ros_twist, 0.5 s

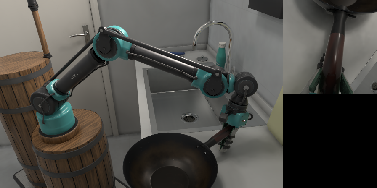R 939 242 828, -9 -26 -96, -95 32 0, 8. Camera 1200 -435 1458, -61 62 -49, 74 67 -8

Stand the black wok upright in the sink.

twist: {linear: {x: -0.017, y: 0.088, z: 0.077}, angular: {x: -0.09, y: 0.04, z: -0.43}}
gripper: {position: 0.000}
